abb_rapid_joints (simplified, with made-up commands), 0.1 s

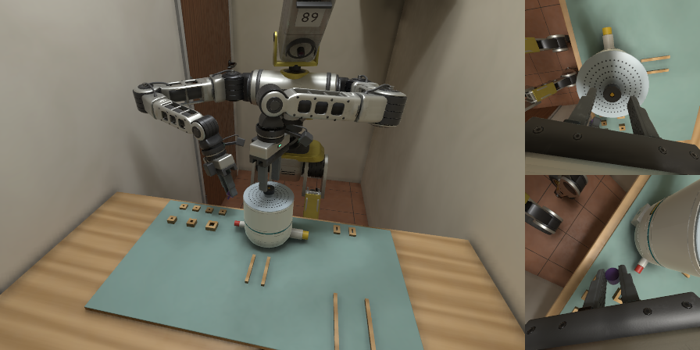R joints 87 59 -94 123 -92 64 -76, 384 -146 95, 11 35 -93, 63 70 33, 20. L joints 98 9 -86 78 -83 96 138, 460 -15 200, 0 0 -100, 93 -37 0, 50. Torso joints 395. Base. Camera 1036 73 583, -83 -15 -53, -19 98 1
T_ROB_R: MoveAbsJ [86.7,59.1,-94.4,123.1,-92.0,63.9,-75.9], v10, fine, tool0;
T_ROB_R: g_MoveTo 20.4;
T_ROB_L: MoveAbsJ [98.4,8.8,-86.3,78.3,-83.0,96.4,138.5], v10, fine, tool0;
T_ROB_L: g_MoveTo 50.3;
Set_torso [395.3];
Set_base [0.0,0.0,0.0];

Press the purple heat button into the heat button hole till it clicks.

T_ROB_R: MoveAbsJ [87.7,53.1,-96.2,127.6,-101.6,66.8,-69.2], v300, fine, tool0;
T_ROB_R: g_MoveTo 0.4;
T_ROB_L: MoveAbsJ [98.3,8.8,-86.3,78.4,-83.0,96.4,138.5], v10, fine, tool0;
Set_base [0.1,0.0,0.0];
